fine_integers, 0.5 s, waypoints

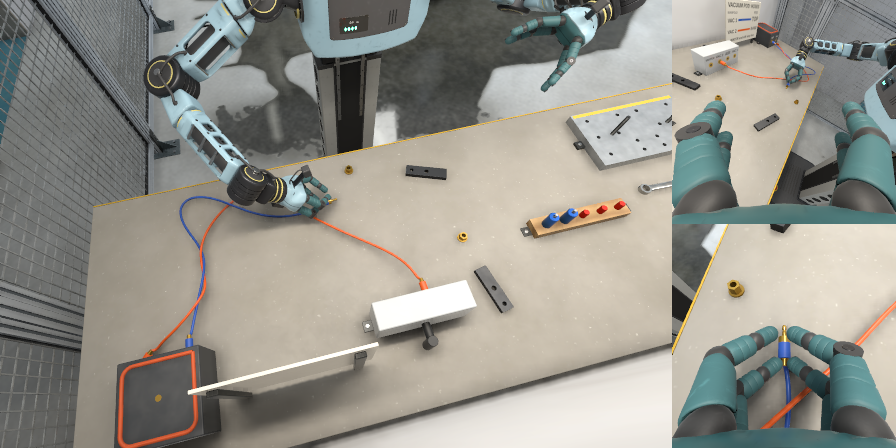R 412 -204 38, -9 71 -70, 99 12 0, 7, tips 19 -13 129, 19 10 128, -19 11 128, -19 -9 128. L 338 302 284, 24 -91 -35, -87 -36 34, 112, tips 19 66 131, 19 -66 131, -19 -66 131, -19 66 131. Base. Camera 885 -257 828, -44 8 -89, 24 97 -3
41172,-20433,3802,-16310,-18365,-6834,749,1858,-1321,12889,1857,1049,12829,-1857,1098,12826,-1857,-949,12778,33840,30195,28371,18258,-9353,9544,11170,1857,6612,13103,1857,-6614,13101,-1857,-6614,13101,-1857,6616,13100,0,0,0

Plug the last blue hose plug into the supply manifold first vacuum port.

41158,-20387,2610,-16315,-18365,-6828,1678,1858,-1681,13066,1857,1633,13110,-1857,1682,13106,-1857,-1827,13145,33823,30186,28368,18263,-9361,9544,11170,1857,6612,13103,1857,-6616,13100,-1857,-6616,13100,-1857,6616,13100,-1,0,-2
